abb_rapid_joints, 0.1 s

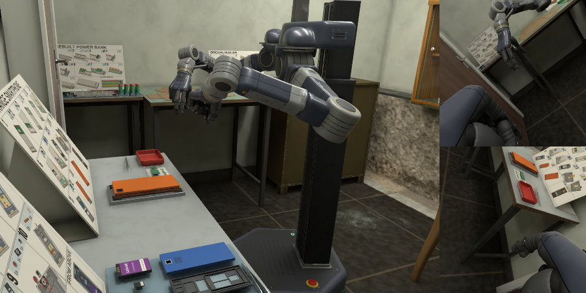R joints 41 73 -73 99 90 -75 -24, 453 -63 90, 0 0 -100, 23 97 0, 96, tips 15 -12 123, 24 105 124, 6 106 125, -10 40 66, -22 39 60. L joints 97 71 -72 96 127 -90 -67, 356 332 134, 12 -32 -94, -32 88 -34, 0, tips 23 -45 83, 17 -49 125, 6 -44 75, -10 -39 71, -23 -38 62. Torso joints 468. Base. Camera 344 1356 380, -3 -95 -30, -100 2 3
T_ROB_R: MoveAbsJ [41.3,72.9,-72.6,98.7,89.8,-75.1,-24.3], vmax, fine, tool0;
T_ROB_R: g_MoveTo 96.0;
T_ROB_R: Set_thumb [15.1,-12.3,123.0];
T_ROB_R: Set_index [23.9,105.4,124.3];
T_ROB_R: Set_middle [5.9,106.4,125.3];
T_ROB_R: Set_ring [-9.7,39.8,66.1];
T_ROB_R: Set_little [-21.7,38.6,60.0];
T_ROB_L: MoveAbsJ [97.1,71.1,-71.5,96.3,126.8,-90.1,-66.7], vmax, fine, tool0;
T_ROB_L: g_MoveTo 0.0;
T_ROB_L: Set_thumb [23.4,-44.9,82.8];
T_ROB_L: Set_index [16.9,-49.3,125.0];
T_ROB_L: Set_middle [6.0,-43.7,75.0];
T_ROB_L: Set_ring [-10.2,-39.2,70.9];
T_ROB_L: Set_little [-22.7,-38.4,61.7];
Set_torso [468.2];
Set_base [0.0,0.0,0.0];

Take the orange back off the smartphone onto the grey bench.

T_ROB_R: MoveAbsJ [41.2,72.9,-72.6,98.6,89.8,-75.1,-24.3], vmax, fine, tool0;
T_ROB_R: Set_thumb [14.9,-12.0,123.1];
T_ROB_R: Set_index [23.5,105.6,124.3];
T_ROB_R: Set_middle [5.5,106.3,125.3];
T_ROB_R: Set_ring [-9.8,39.8,66.0];
T_ROB_R: Set_little [-21.5,38.6,60.0];
T_ROB_L: MoveAbsJ [97.0,71.1,-71.5,96.2,126.8,-90.2,-66.8], vmax, fine, tool0;
T_ROB_L: Set_thumb [22.4,-43.9,80.8];
T_ROB_L: Set_index [16.8,-48.6,125.0];
T_ROB_L: Set_middle [6.0,-43.5,74.6];
T_ROB_L: Set_ring [-10.3,-39.5,66.5];
T_ROB_L: Set_little [-22.6,-38.1,60.4];
Set_base [0.5,1.1,0.1];
